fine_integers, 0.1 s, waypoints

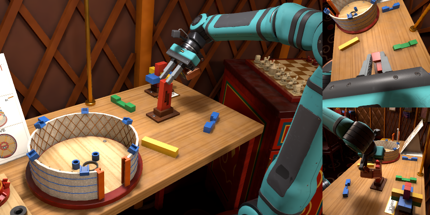R 514 -98 154, 25 66 -71, 96 -28 7, 23. Camera -9 819 611, 44 -76 -48, -84 -53 7
51419,-9815,15390,-20460,-15740,-9012,2285

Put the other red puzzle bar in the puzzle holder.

52015,-10388,13590,-20349,-15254,-8589,0
